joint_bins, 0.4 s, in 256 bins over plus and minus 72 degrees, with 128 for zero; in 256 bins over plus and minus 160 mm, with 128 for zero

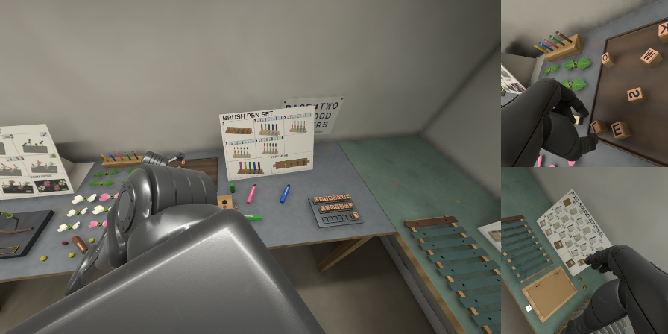R joints -7 119 22 99 109 -62 21, 441 -412 481, 0 0 -100, 100 0 0, 96, tips 15 -12 123, 21 106 124, 4 106 125, -13 107 122, -28 104 102. L joints -42 14 66 108 8 -83 51, -62 657 52, -18 -5 -98, 26 -97 0, 15, tips 15 -26 124, 15 -68 125, 7 -43 74, -10 -40 66, -21 -39 60. Torso joints 381. Base. Head 57 48. Camera 31 65 671, 37 55 -75, 83 -55 0

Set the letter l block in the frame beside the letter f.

128 128 128 128 128 128 128 255 128 128 128 128 128 128 128 128 128 128 128 128 128 128 128 130 126 125 123 125 134 129 41 128 128 128 128 128 128 128 128 128 128 128 128 128 128 128 128 128 128 128 128 128
